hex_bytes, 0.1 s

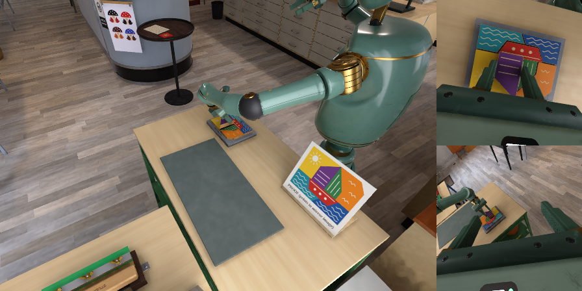R 353 369 1276, -87 50 -6, 0 12 99, 110. L 35 778 996, 41 86 29, 51 4 -86, 44. Base. Camera 849, -1 70 72, 100 1 0

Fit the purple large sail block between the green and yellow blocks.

8008008008008008000007FE80480F8157F280CA40800800800
